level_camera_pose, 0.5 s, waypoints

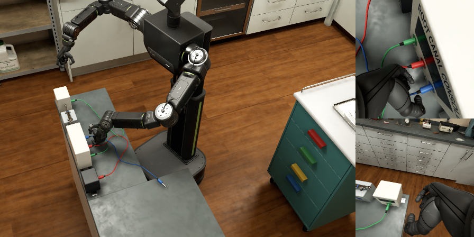R -496 1469 1655, 37 85 -37, -93 34 -14, 18, tips 14 18 90, 14 61 91, 6 37 62, -8 34 55, -18 33 50. L -336 1622 1299, -71 52 48, -27 -82 50, 18, tips 13 -18 90, 14 -60 92, 5 -36 62, -9 -34 55, -18 -33 50. Base. Camera 1670, 5 74 67, 100 -7 0
R376867664537585463407534486018t500500500i500500500m500500500r500500500l500500500 L416906575429552548473418550018t500500500i500500500m500500500r500500500l500500500 B500500500

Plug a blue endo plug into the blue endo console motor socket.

Ri499500500m500500499 L442893563438561550481427566018i500498500m500499500
